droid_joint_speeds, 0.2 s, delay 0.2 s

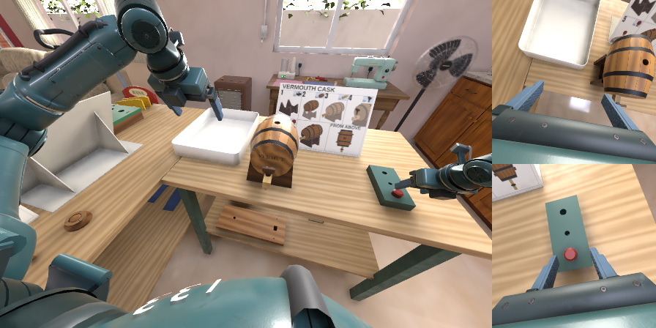R joints 70 64 -74 90 66 -60 -151, 586 -394 84, 52 -1 -85, 0 -100 1, 60. L joints 95 57 -64 114 79 -100 55, 479 256 303, 50 1 -87, 3 -100 0, 110. Torso joints 348. Base. Camera 111 23 484, 73 20 -65, 27 -96 0

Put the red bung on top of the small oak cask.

[-0.03, -0.08, -0.02, -0.04, -0.06, 0.03, 0.05, 0.51, 0.00, 0.00, 0.00, 0.00, 0.00, 0.00, 0.00, 0.00, 0.000, 0.000, 0.000, 0.00]
